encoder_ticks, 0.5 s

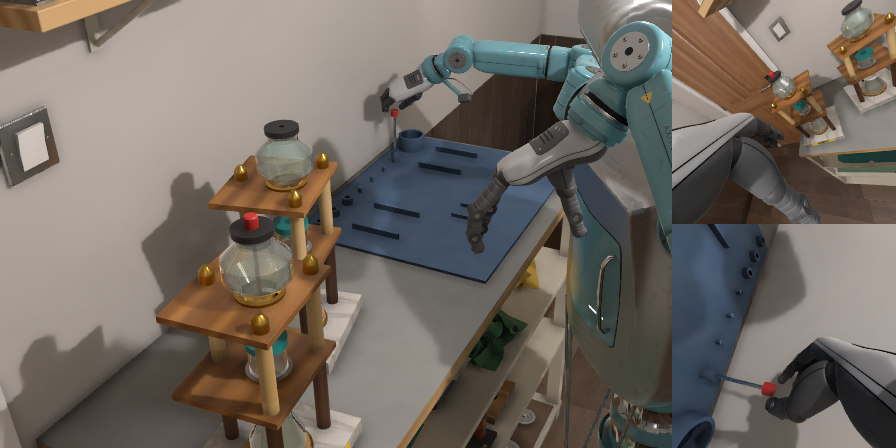R joints 120 119 -106 93 75 -37 -52, 349 -753 155, 19 -68 -71, 97 26 0, 13, tips 15 28 124, 16 68 125, 6 44 74. L joints 123 64 -49 130 105 -116 67, 341 269 401, 0 0 -100, -100 0 0, 96, tips 15 12 123, 21 -106 124, 4 -106 125. Torso joints 248. Base. Camera 595 1044 878, -4 -87 -50, -100 8 -6
3415,3400,843,3112,2907,1630,1452,13,15,28,124,16,68,125,6,44,74,3450,2777,1492,3530,3238,734,2816,96,15,12,123,21,-106,124,4,-106,125,248,0,0,2048

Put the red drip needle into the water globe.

3414,3400,823,3107,2906,1653,1452,2,15,35,124,16,59,125,6,44,74,3450,2777,1492,3530,3238,734,2816,96,15,12,123,21,-106,124,4,-106,125,248,0,0,2048
